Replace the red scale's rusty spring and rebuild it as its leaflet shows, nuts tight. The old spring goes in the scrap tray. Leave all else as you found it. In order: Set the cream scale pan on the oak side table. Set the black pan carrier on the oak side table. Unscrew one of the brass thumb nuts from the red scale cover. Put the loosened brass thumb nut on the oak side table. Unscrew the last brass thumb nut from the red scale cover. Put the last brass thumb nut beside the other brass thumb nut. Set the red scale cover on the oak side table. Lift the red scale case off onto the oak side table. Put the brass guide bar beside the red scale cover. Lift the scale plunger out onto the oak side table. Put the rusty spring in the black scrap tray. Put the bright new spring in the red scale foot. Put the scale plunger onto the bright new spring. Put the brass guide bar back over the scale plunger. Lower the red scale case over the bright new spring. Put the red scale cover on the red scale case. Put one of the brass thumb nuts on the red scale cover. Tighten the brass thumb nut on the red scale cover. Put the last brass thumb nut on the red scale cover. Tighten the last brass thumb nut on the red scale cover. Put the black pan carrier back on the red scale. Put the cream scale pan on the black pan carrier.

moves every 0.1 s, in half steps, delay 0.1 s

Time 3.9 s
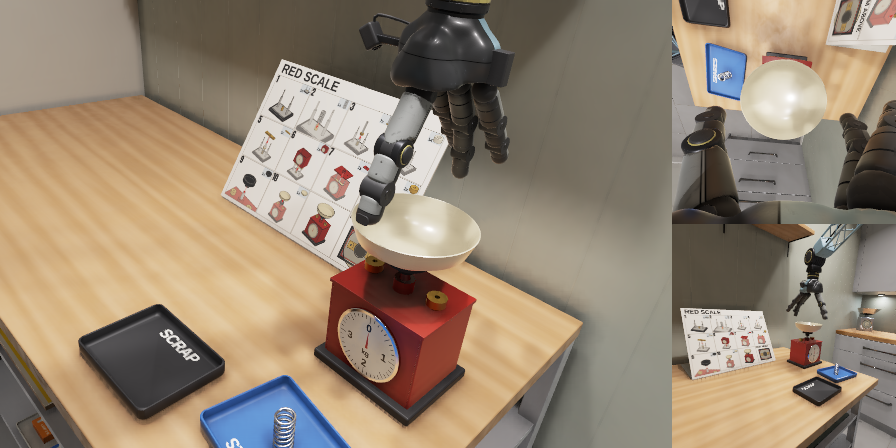C529 R530558388500600500568500573152t500407676i530625657m500590678r470625657e438444332

hold
hold
R500502500
R496520498500498498500
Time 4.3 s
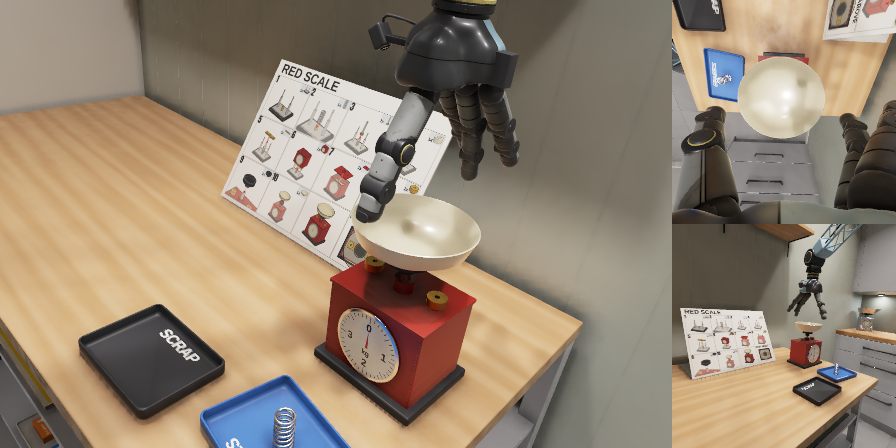C529 R531558388500600500571500571152t500407676i530625657m500590678r470625657e439445333

R494542497e510506497
R494550499500498500500
R498544498t500502500m500499500
R498532502t500505500m500495500
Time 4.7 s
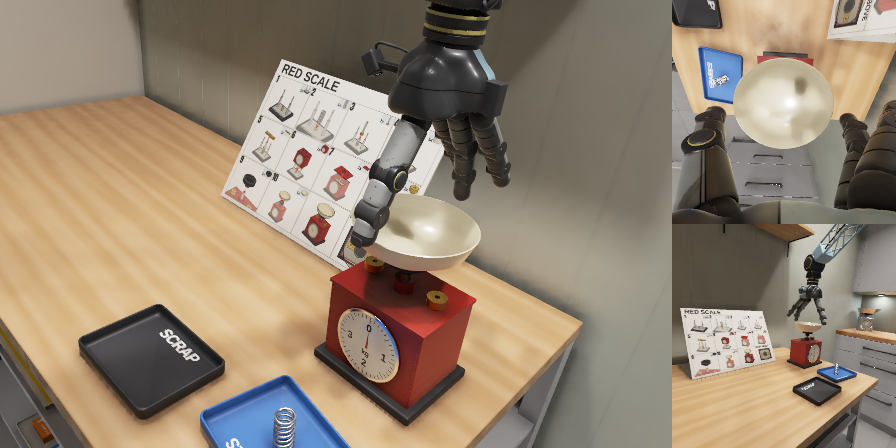C529 R530566387500600500570500572152t500407676i530625657m500590678r470625657e441446333

R498524500t500508500m500492500
R500512500t500510500m500490500
Rt500511500m500490500
Rm500499500
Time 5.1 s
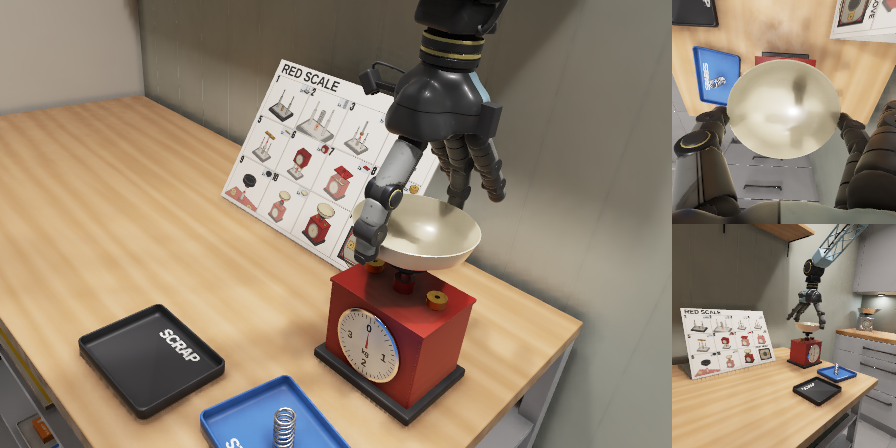C529 R530570387500600500570500572141t500417676i530625657m500581678r470625657e442448334

Rt500499501i500498501m500495502r500498501
Rt500502503i500495505m500488504r500495505
Rt500504503i500493506m500481504r500493506
Rt500508503i500492506m500485503r500492506
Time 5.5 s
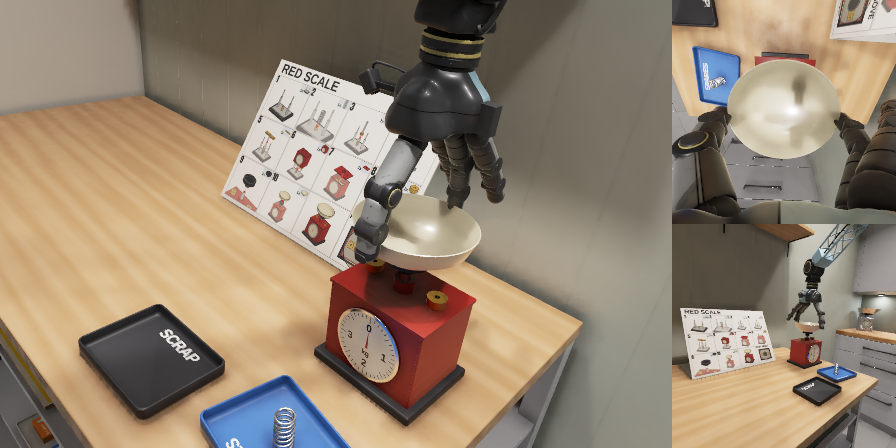C529 R530570387500600500570500572140t500416677i530622659m500579679r470622659e442448334

Rt500512502i500492506m500486502r500492506
R500496500i500492506r500492506
R498488500i500492505r500492505
R500478500t500510502i500492505m500485502r500492505
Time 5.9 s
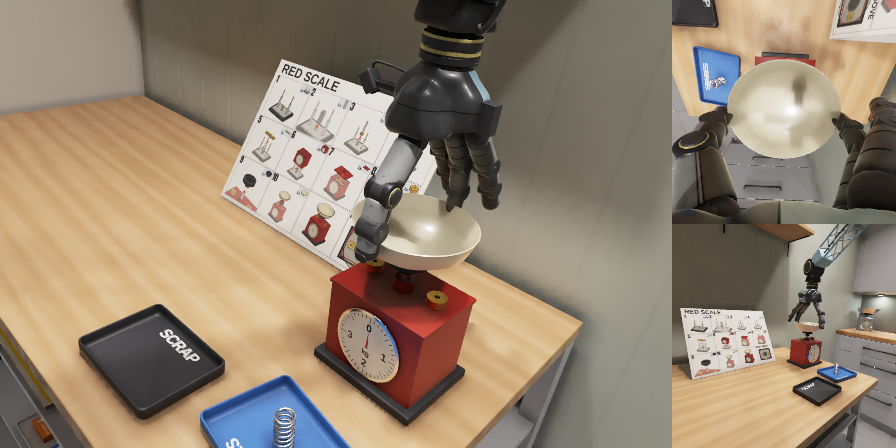C529 R530569387500600500570500572138t500417677i530613667m500579679r470613667e442448334

R500472500i500492505r500492505
R500476500i500492505m500484503r500492505
R498486500i500492505r500492505
hold
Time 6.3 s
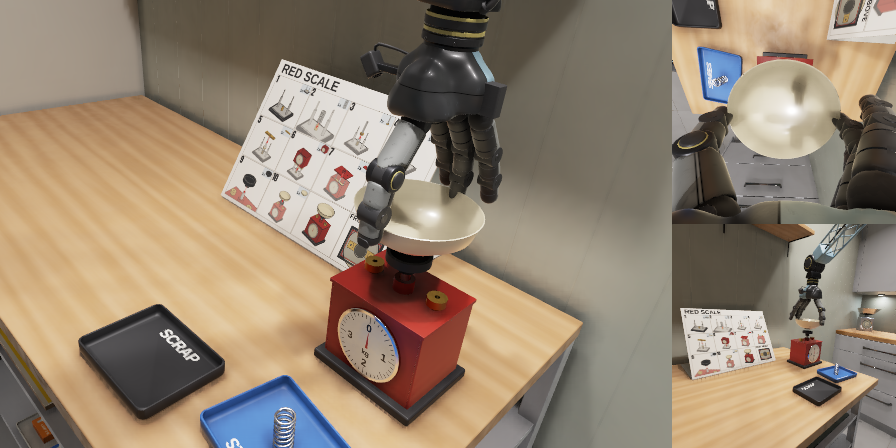C529 R530565387500600500570500572138t500417677i530603673m500578679r470603673e441446333

R500498500
hold
R486498503
R459496514
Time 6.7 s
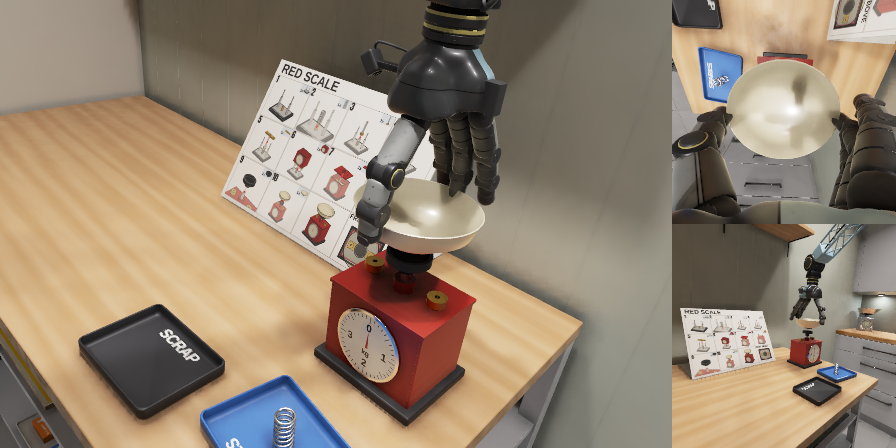C529 R530565387500600500570500572138t500417676i530599675m500578679r470599675e441446333

R430494525
R409496531
R399502534
R395510535
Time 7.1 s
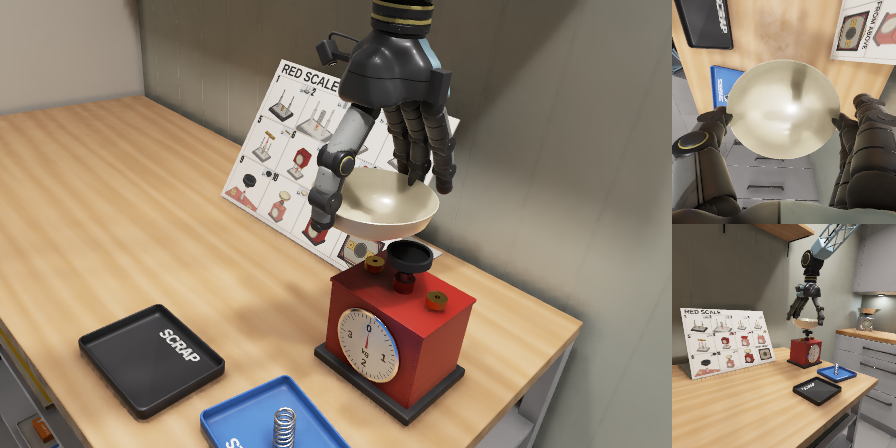C529 R515564393500600500570500572138t500417676i530598675m500578679r470598675e433441333

R397520535
R401532534
R405542532
R407546532
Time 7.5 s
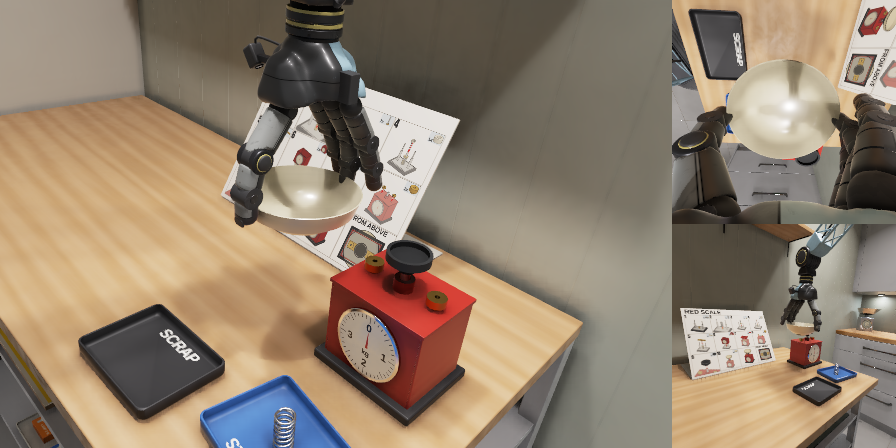C529 R494570400500600500570500572138t500417676i530598675m500578679r470598675e423437335

R407550532
R407552532
R409552531
R409552531
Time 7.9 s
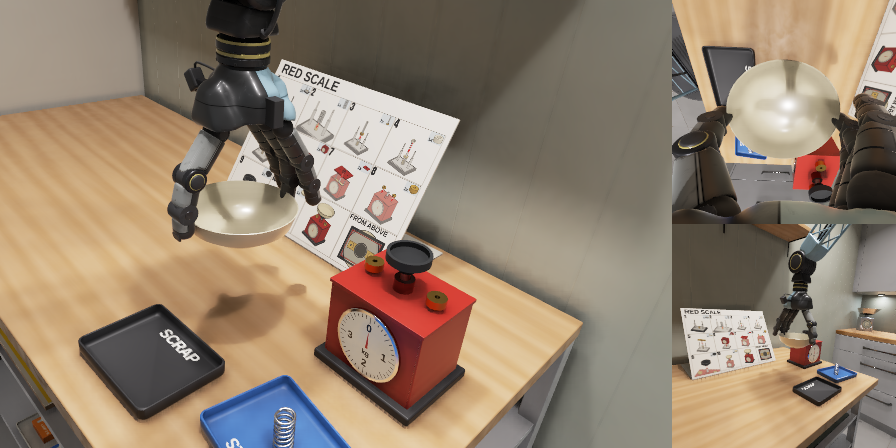C529 R475580406500600500570500572138t500417676i530598675m500578679r470598675e418436339

R409552531500500502500
R409552531
R409550531
R407552530
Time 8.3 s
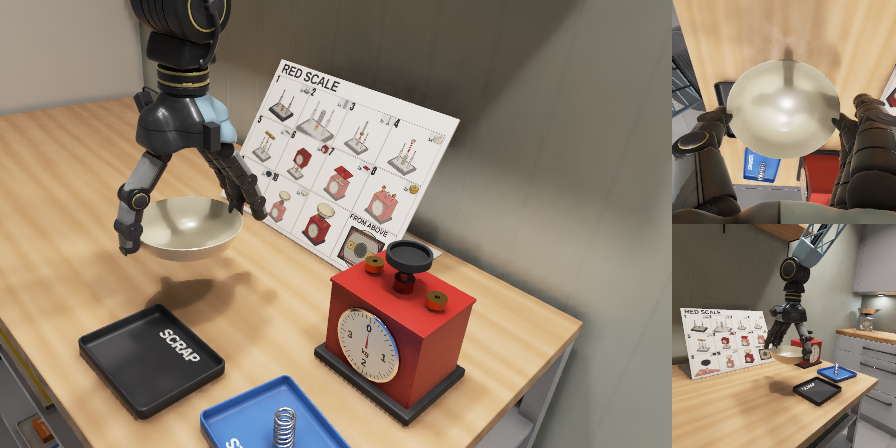C529 R456591413499600500570500571138t500417676i530598675m500578679r470598675e414437346

R407552530
R409552531
R416548529
R428546525
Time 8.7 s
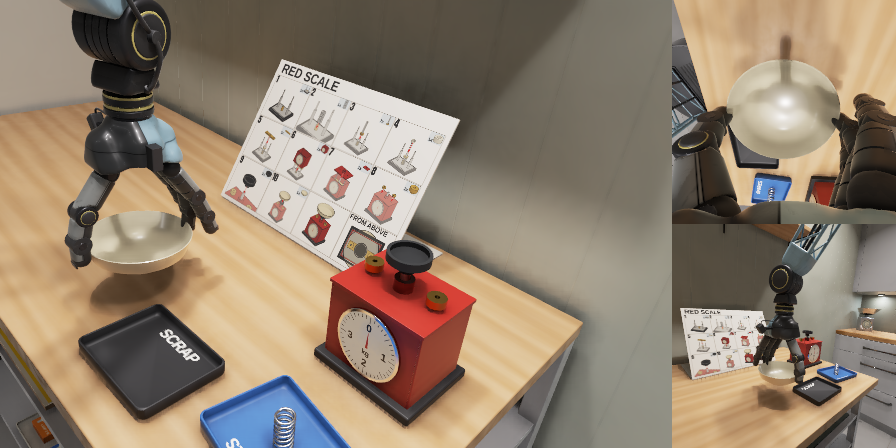C529 R437602419499600500570500571138t500417676i530598675m500578679r470598675e409440355

R449542517
R473540507
R492534501e516518518
R500526500
